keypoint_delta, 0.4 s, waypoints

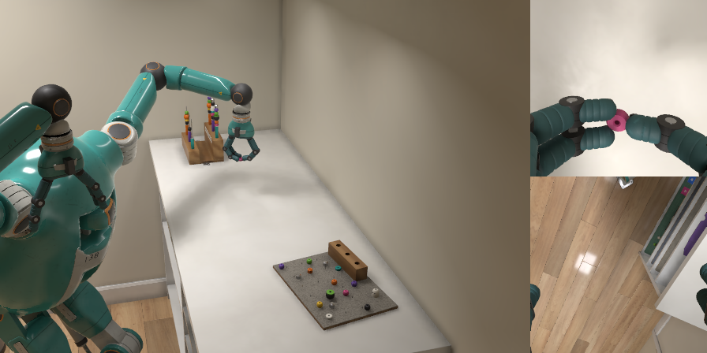R -402 606 1102, -1 100 0, 72 0 69, 126, tips 0 -75 146, 12 74 147, -12 74 147. L -79 837 1891, -2 100 3, 94 3 -33, 7, tips 0 14 128, 12 -10 131, -12 -10 131. Base. Camera 1772, 0 43 90, 100 0 0

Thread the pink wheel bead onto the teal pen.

R500500500 L454460589492500498502500476t500497498i500502498m500502499 B500500500
